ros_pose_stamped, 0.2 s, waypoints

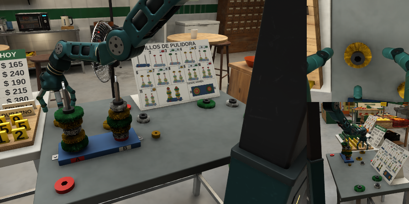R 610 205 64, 0 0 -100, -69 -72 0, 102, tips 0 -59 152, 51 30 152, -52 30 152. Base. Camera -216 447 452, 67 -61 -42, -67 -74 -2
pose: {position: {x: 0.6097, y: 0.2047, z: 0.0645}, orientation: {x: -0.928, y: 0.373, z: 0.000, w: 0.002}}
gripper: {position: 0.1019}
thumb: {thumb_x: 0.0000, thumb_y: -0.0592, thumb_z: 0.1523}
index: {index_x: 0.0512, index_y: 0.0296, index_z: 0.1523}
middle: {middle_x: -0.0515, middle_y: 0.0297, middle_z: 0.1523}
base: {forward: 0.0000, left: 0.0000, turn_left: 0.000}

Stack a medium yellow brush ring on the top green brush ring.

pose: {position: {x: 0.6098, y: 0.2048, z: 0.0459}, orientation: {x: -0.928, y: 0.373, z: 0.000, w: 0.003}}
gripper: {position: 0.1029}
index: {index_x: 0.0514, index_y: 0.0299, index_z: 0.1523}
middle: {middle_x: -0.0527, middle_y: 0.0301, middle_z: 0.1522}
base: {forward: 0.0003, left: 0.0000, turn_left: 0.000}
